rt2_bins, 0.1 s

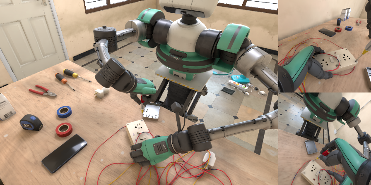R 429 30 150, -12 -1 -99, -95 30 11, 0, tips 21 39 123, 25 56 126, 4 51 123, -10 41 57, -19 34 62. L 508 103 28, -27 -49 -82, -87 49 -1, 70, tips 16 -4 125, 22 -88 126, 4 -89 125, -12 -90 121, -28 -85 109. Camera 804 295 562, -62 -47 -63, -61 79 1

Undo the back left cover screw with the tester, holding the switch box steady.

0 128 128 130 128 127 111 255 128 128 128 128 128 128 128 128 128 128 128 128 128 128 128 128 128 128 128 128 128 109 128 128 128 128 128 128 128 128 128 128 128 128 128 128 128
